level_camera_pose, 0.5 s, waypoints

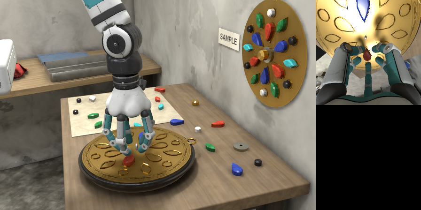R -75 386 697, 2 100 0, 33 0 -94, 40, tips 0 -28 147, 27 -9 147, 16 23 147, -17 23 146, -27 -9 147. Base. Camera 470, -1 38 93, 100 3 0
R481596424502600500533500406040t500500500i500500500m500500500r500500500l500500500 B500500500

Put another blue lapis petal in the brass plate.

R495594457500600503481503402040i501500500r501500500
